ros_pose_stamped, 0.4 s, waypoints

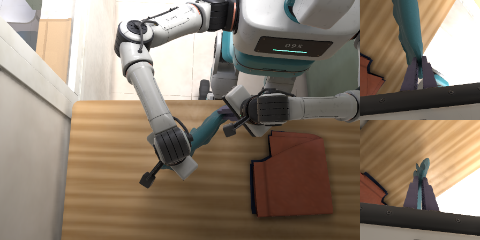R 500 -320 318, -3 -3 -100, -67 -74 4, 9. L 354 -182 318, -21 -27 -94, -63 -69 34, 11. Base. Camera 613 -289 1193, -25 -2 -97, -9 100 0
right_pose: {position: {x: 0.5000, y: -0.3199, z: 0.3183}, orientation: {x: 0.932, y: -0.361, z: -0.008, w: 0.017}}
right_gripper: {position: 0.0092}
left_pose: {position: {x: 0.3538, y: -0.1822, z: 0.3175}, orientation: {x: 0.919, y: -0.354, z: -0.051, w: 0.168}}
left_gripper: {position: 0.0105}
base: {forward: 0.0000, left: 0.0000, turn_left: 0.000}

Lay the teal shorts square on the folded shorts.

right_pose: {position: {x: 0.5091, y: -0.3119, z: 0.3215}, orientation: {x: 0.962, y: -0.273, z: -0.005, w: 0.021}}
right_gripper: {position: 0.0074}
left_pose: {position: {x: 0.3394, y: -0.2032, z: 0.3204}, orientation: {x: 0.941, y: -0.266, z: -0.044, w: 0.202}}
left_gripper: {position: 0.0080}
base: {forward: -0.0001, left: 0.0000, turn_left: 0.000}
